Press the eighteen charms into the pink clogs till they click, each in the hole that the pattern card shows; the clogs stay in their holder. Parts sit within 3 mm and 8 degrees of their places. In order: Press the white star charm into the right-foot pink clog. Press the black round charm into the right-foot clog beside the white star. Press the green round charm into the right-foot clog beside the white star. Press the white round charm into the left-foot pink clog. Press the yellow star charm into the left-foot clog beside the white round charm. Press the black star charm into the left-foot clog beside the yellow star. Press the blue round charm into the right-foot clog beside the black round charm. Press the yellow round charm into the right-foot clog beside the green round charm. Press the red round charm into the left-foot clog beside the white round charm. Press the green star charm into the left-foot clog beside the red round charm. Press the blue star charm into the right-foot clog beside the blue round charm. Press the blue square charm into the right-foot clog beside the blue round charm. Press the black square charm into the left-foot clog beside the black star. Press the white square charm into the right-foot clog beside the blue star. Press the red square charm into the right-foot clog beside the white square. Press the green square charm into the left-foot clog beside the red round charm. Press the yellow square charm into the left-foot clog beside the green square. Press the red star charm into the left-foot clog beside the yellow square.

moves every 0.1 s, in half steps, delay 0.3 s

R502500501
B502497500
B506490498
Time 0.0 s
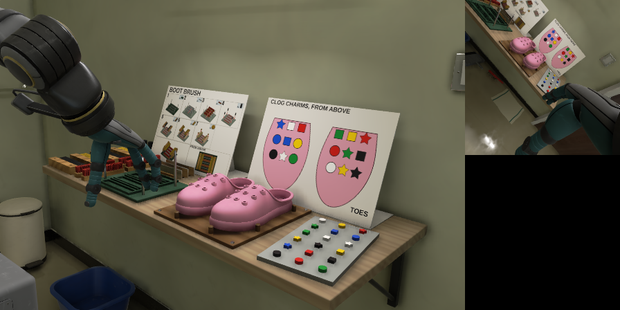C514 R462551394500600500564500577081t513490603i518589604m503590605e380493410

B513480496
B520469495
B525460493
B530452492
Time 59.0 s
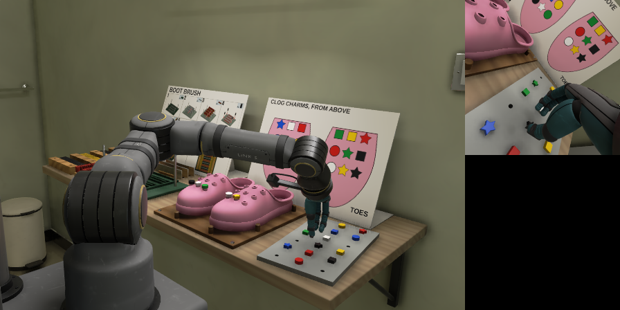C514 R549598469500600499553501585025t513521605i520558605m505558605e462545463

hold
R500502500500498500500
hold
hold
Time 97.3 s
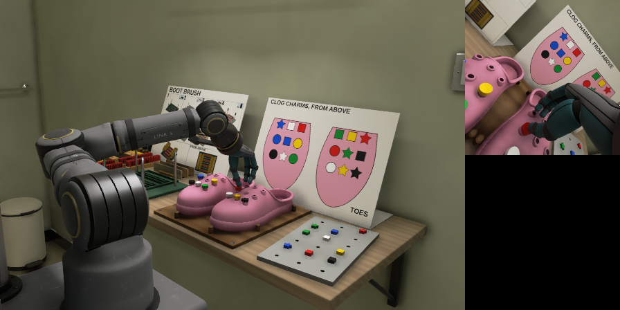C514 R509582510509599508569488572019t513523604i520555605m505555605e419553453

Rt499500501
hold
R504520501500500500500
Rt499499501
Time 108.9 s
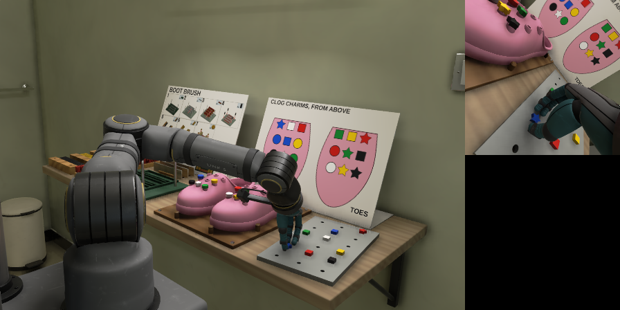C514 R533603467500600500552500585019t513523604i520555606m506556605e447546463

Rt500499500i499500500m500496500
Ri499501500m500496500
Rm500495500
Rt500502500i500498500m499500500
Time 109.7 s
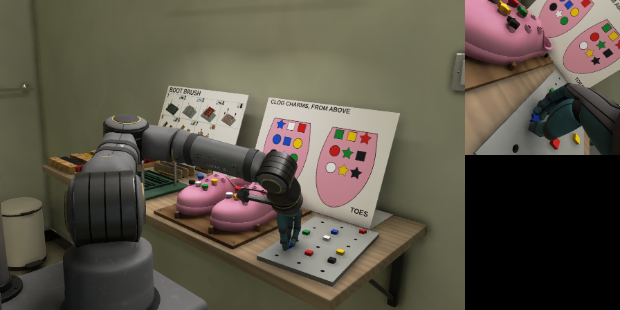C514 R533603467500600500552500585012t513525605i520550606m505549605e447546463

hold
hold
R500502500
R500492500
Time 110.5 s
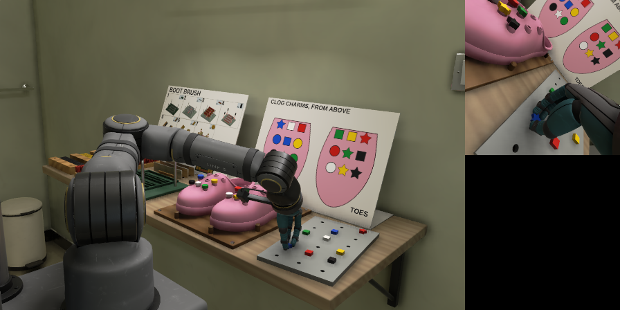C514 R533603467500600500552500585010t512527605i520549606m505549605e447546463

R457418567500514500500e428490481
R442418589500518500500e413498475
R434424599500520500500e415502471
R429434605500520500500t500509498i499494498e423512472
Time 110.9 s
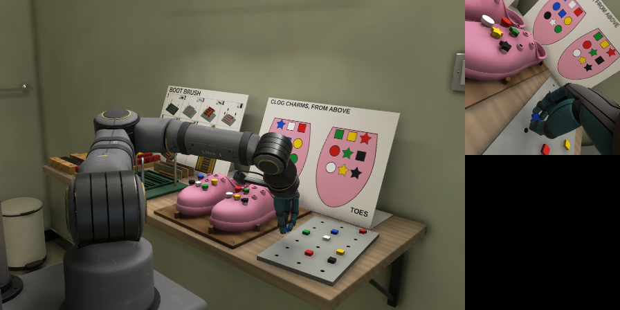C514 R531593471500600500554500584010t512527605i520549606m505549605e444544462

R428442609500522500500e435518475
R424450612502522501500e447520477
R424454614502524501500e460522482
R424460614502524501500e471520487
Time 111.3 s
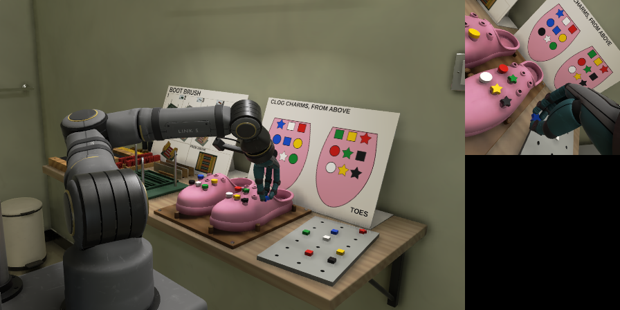C514 R520581487500600499563501578009t512527605i521549606m505549605e430544457

R423464616502524501500e483520493
R423472616500524500500e496520500
R422478618502524501500e506522507
R422488618502524501500e518518514
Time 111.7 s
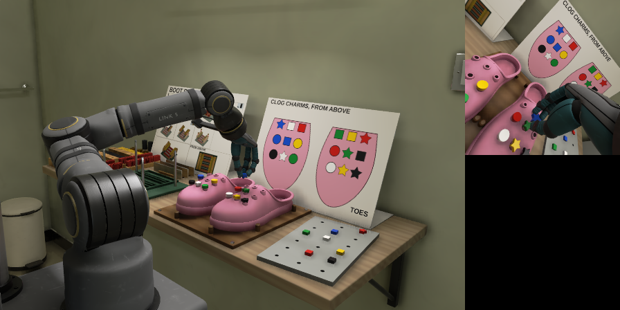C514 R507574506500600499573501568009t511527605i521548606m505549605e423547454

R425498615502522501500t502508498e530514518
R437514596502518501500
R454528570502514501500
R474536539
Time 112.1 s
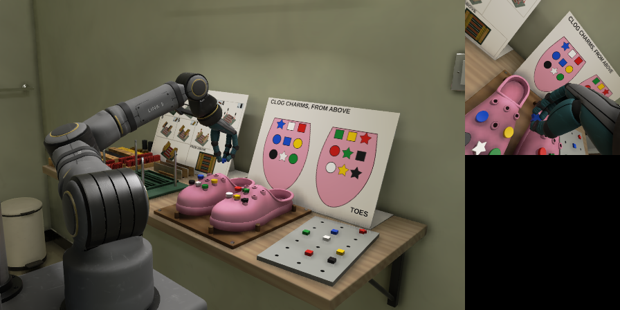C514 R494570526500600499582500558009t511527605i521548606m505549605e423551455

R488536519502504501500
R498524506
hold
hold
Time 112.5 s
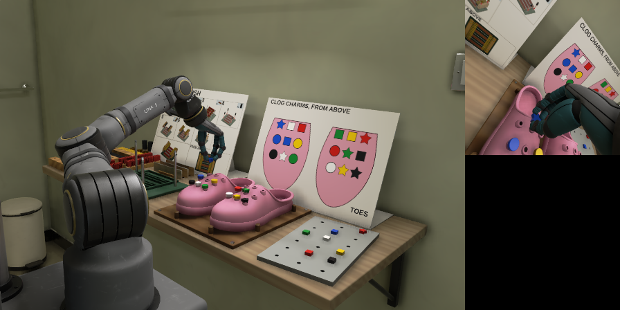C514 R487574537500600499586500551009t512527605i521548606m505549605e427553458

hold
R503514499
R503526499
R503532499
R503526499
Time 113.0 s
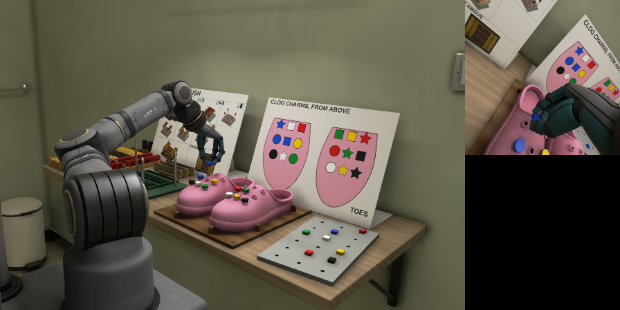C514 R486577537500600500586500551009t512527605i521548606m505549605e427554458

R503518499t503509497
R501514498
hold
hold
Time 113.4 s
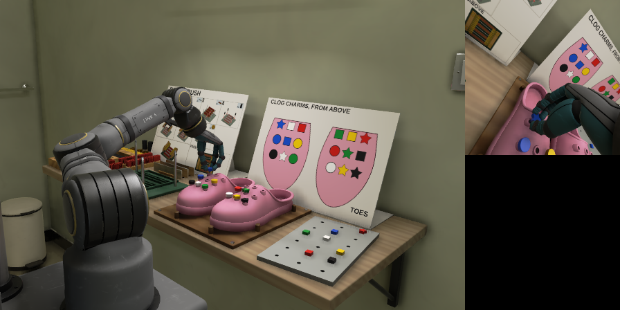C514 R486581537500600500586500551009t512527605i521548606m505549605e426556457

hold
hold
R503504499t502514495i497491496m500494497
R503508499t503520493i497488495m500492496
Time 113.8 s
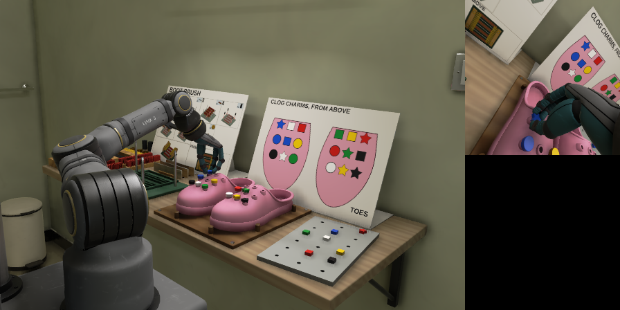C514 R486583537500600500586500551009t513527604i521548606m505549605e426557457

R503512499t502517494i497490496m500493497e499512502
R503516499t503519493i498489495m500493497e500514500
R503520499t503522492i497488495m500492497e500516500
R503520499t503524490i497486494m499491496
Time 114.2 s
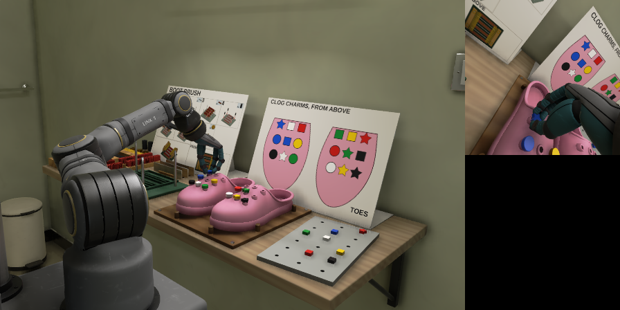C514 R486583537500600500586500551008t513527604i520548605m505548605e426557457

R502520501
hold
Ri499488495
hold
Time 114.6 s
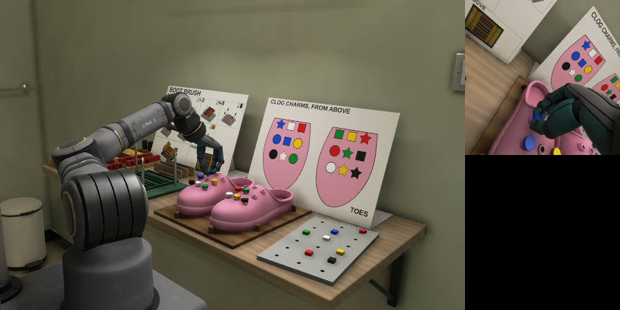C514 R486584537500600501586499551008t513527604i519548605m506548604e426558457

R504516500
hold
R504512500t501512496i499494498m500495498
R504502500t499500500i499500500m500499500
R504494500t500499500i499501500m500501500
R504486500t500499500i499502500m500502500
R506472496t500499500i500502500m500503500
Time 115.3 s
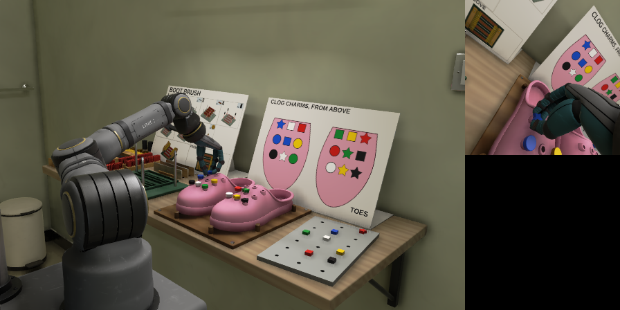C514 R486584537500600501586499551008t512527604i520548605m504548604e426558457

R511456494t500498500i500503500m500503500
R531446480500496500500t500495500i500507500m500507501
R562444462500490500500t501496500i500507500m501507501e513472505
R571454455500490500500
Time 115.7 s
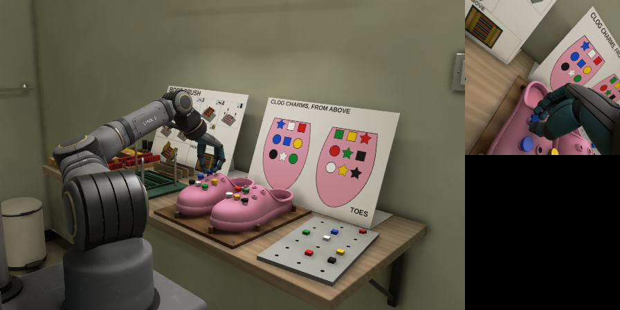C514 R487582537500600500586500551013t512525604i520550605m504550604e426557457

R554472467
R525488484
hold
hold
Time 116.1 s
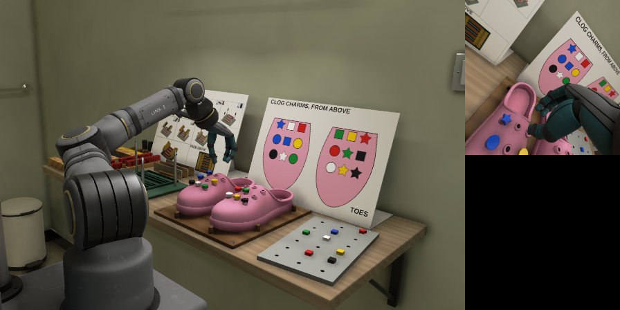C514 R495573532500600500584500555024t513521604i520557605m505557605e428552458

hold
Rt500499500i500502500
Rt500493501i499510502m499493495
Rt500482502i497521502m499484482
Rt500473500i495525500m500480467
Rt500475498i494522497m501486465
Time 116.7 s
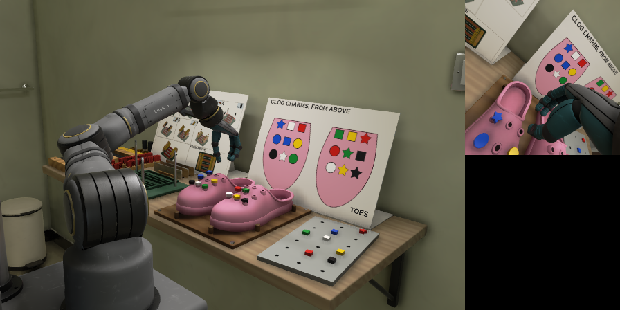C514 R497572531500600500583500555024t513521604i520558605m505557605e428552458

Rm501494478
Rm500500489
Rm500500495
hold
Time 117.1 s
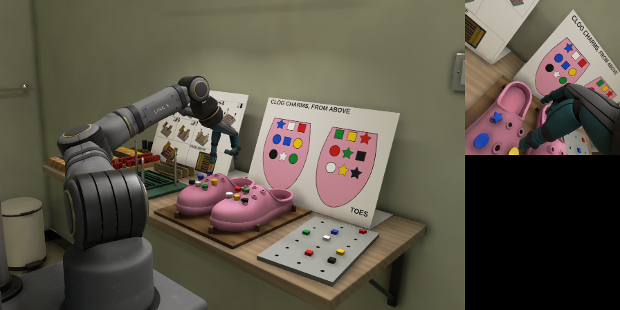C514 R497572531500600500583500555051t513497605i515583606m505537575e428552458

hold
R518498488500496500500t500504501i499496501
R538496474500494500500t500511501i499488502
R566494457500490500500t500515501i500483501
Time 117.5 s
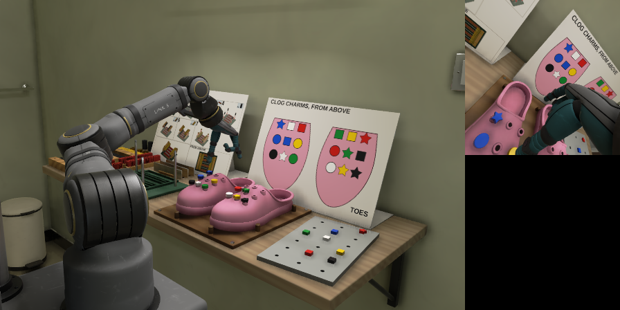C514 R497572531500600500583500555060t513490603i513589604m505537563e428552458

R585492447500488500500t500513500i500486500e521482506
R596496441500486500500t500511500i500489500e531482510
R599500438500486500500t500512500i500488500e540484513
R600506436500486500500t500514500i500487500e542482512
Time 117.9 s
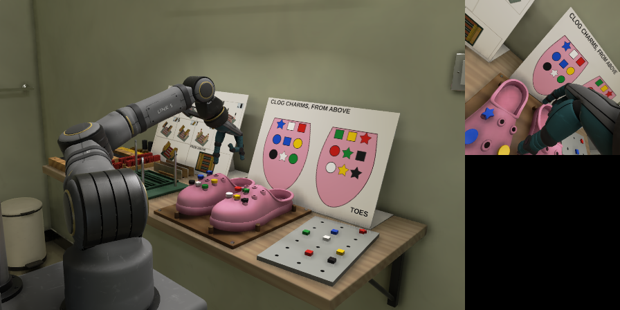C514 R501572528500600500582500557046t513499605i512578605m505536563e429550458

R600510436500486500500t500512500i500489500e549480512
R598514435500486500500t500509500i500495500e555482513
R597518437500486500500t500502500i500497500e560486512
R597522437500486500500
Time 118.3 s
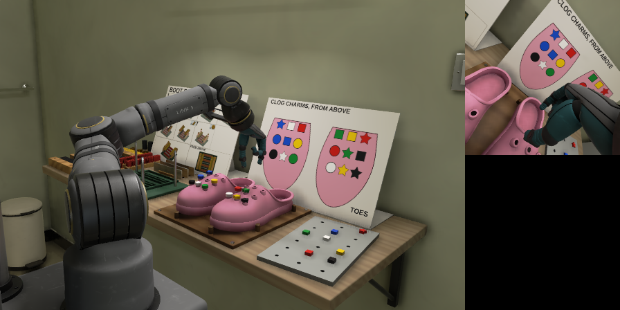C514 R517572518500600500577500564024t513513605i513563605m505536563e435547460

R597526437500486500500t500505498i501492498m500500499
R597532439500486500500t500502500i500499500m500500499
R594536440500486500500t500507499i500495499e580496503
R591544441500486500500t501511498i501491498m500500498e581506501
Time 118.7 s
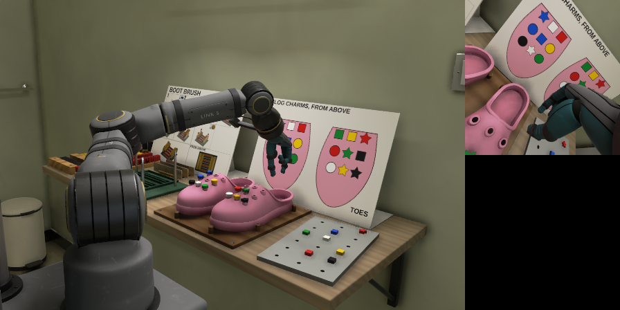C514 R533575507500600500572500570014t513520605i513558605m505536563e444544462

R589550442500486500500t500499500i500502500m500500501e580514499
R583560446501488498500e581518497
R577568451501488498500e573524494
R561576459i499504501
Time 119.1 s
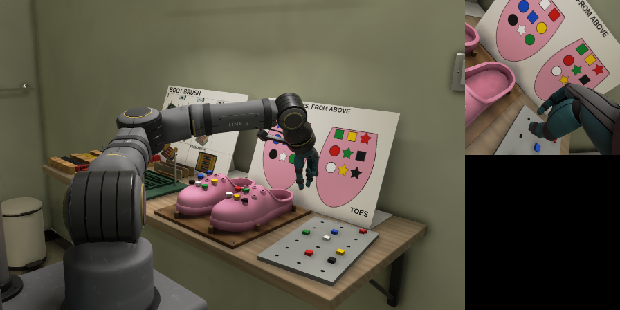C514 R548581497500600500566501575005t513526604i513552604m505536561e457543462

R546576471500494500500
R526568482
R512556492
R504540495
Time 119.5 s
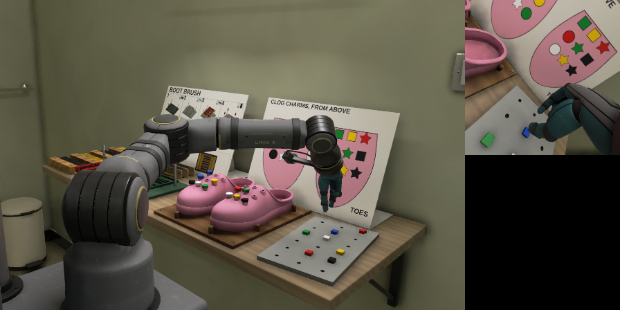C514 R561591489500600500560500580011t513523604i513556605m505536563e470546461

R501528498
R501516498
hold
hold
